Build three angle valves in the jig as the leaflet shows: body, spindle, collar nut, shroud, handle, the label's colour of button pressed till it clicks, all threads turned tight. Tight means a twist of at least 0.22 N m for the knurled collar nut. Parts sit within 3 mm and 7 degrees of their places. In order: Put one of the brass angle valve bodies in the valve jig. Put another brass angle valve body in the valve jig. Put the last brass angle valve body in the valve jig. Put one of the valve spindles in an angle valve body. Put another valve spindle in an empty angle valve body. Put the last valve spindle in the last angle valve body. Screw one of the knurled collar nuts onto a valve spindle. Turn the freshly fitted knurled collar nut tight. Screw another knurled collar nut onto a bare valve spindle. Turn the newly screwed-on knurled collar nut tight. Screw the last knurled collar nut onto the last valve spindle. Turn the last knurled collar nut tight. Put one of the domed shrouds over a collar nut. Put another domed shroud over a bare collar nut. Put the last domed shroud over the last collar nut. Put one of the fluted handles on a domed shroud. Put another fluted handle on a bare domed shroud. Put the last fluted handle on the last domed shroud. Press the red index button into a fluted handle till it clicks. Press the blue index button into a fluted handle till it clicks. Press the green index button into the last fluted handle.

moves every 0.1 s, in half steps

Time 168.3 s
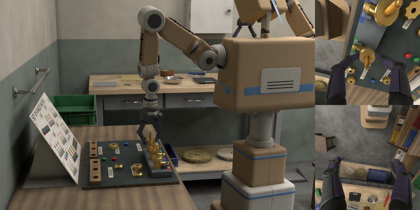C513 R619543779500600500405500470126t500426646i500574647e656488731 L496635643500600500414500449035t500525645i500474646e497509634

L503498499500540500500
L503500499500540500500
L503500499500540500500
L503500499500538500500
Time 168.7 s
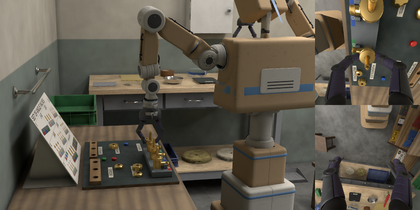C513 R619543779500600500405500470126t500426646i500574647e656488731 L496635643500600500403500475035t500525645i500474646e497509635

L503500499500540500500
L503500499500540500500
L503500499500540500500
L503500499500540500500
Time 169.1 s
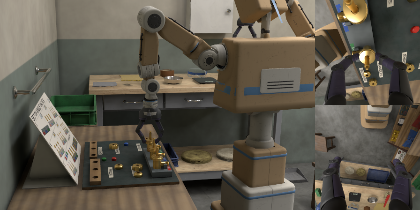C513 R619543778500600500405500470126t500426646i500574647e656488731 L496635643500600500400500504035t500525645i500474646e497509635

L503500499500540500500
L503500499500540500500
L503500499500540500500
L503500499500538500500
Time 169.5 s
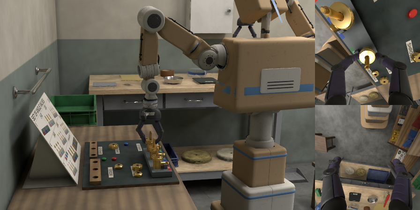C513 R619543779500600500405500470126t500426646i500574647e656488731 L496635643500600500406500533035t500525645i500474646e497509635

L503500499500540500500
L504500499502540501500
L504500499502540501500
L503500499500540500500
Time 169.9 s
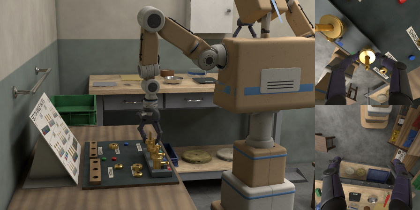C513 R619543778500600500405500470126t500426646i500574647e656488731 L496635643500600500420500559035t500525645i500474646e497509635

L503500499500538500500
L503500499500540500500
L503500497500540500500
L503500497500540500500
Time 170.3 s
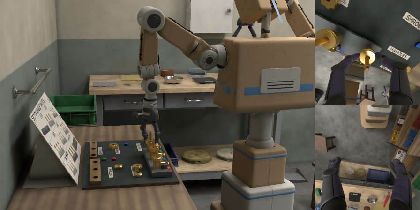C513 R619543779500600500405500470126t500426646i500574647e656488731 L496635643500600500440500580035t500525645i500474646e497509635

L503500497500538500500
L503500497500540500500
L503500497499540502500
L503500497499540502500
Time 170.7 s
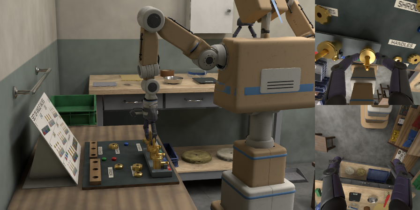C513 R619543779500600500405500470126t500426646i500574647e656488731 L496635643500600500465500594034t500525645i500475646e497509636

L503500497500540500500
L503500497500540500500
L503500497500540500500
L503500497500538500500
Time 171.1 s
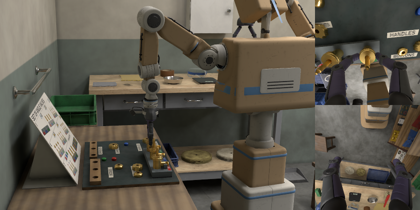C513 R619543779500600500405500470126t500426646i500574647e656488731 L496635643500600500494500600034t500526645i500475646e497509636

L503498499500496500500
L503498499500480500500
hold
hold
